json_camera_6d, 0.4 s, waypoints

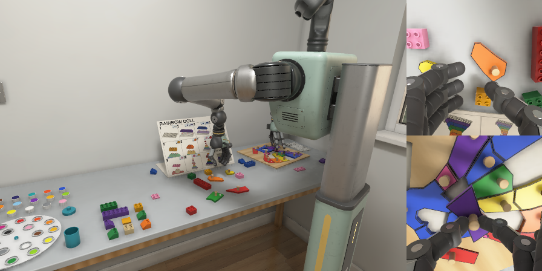R 455 54 1651, -2 97 23, 24 23 -94, 7, tips 0 -14 145, 23 87 141, 0 11 147, -23 82 143. L 80 135 1302, 3 94 33, -87 18 -45, 24, tips 0 22 145, 23 -20 146, 0 -20 147, -23 -20 147. Base. Camera 608, 3 -95 -30
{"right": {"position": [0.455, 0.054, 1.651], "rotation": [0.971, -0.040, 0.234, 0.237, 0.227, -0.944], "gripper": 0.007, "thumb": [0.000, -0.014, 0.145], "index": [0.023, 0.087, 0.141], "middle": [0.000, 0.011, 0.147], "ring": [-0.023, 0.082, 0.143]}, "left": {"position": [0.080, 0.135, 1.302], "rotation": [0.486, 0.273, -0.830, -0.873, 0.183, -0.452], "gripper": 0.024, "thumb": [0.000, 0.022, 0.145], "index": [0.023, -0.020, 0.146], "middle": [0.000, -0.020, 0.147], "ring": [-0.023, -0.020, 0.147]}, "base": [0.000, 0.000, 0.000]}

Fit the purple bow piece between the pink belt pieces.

{"right": {"position": [0.458, 0.076, 1.669], "rotation": [0.976, -0.041, 0.216, 0.219, 0.232, -0.948], "gripper": 0.000, "thumb": [0.000, -0.009, 0.143], "index": [0.023, 0.091, 0.138], "middle": [0.000, 0.002, 0.143], "ring": [-0.023, 0.082, 0.143]}, "left": {"position": [0.080, 0.135, 1.302], "rotation": [0.486, 0.272, -0.830, -0.873, 0.183, -0.452], "gripper": 0.024, "thumb": [0.000, 0.021, 0.145], "index": [0.023, -0.020, 0.146], "middle": [0.000, -0.020, 0.147], "ring": [-0.023, -0.019, 0.146]}, "base": [0.000, 0.000, 0.001]}
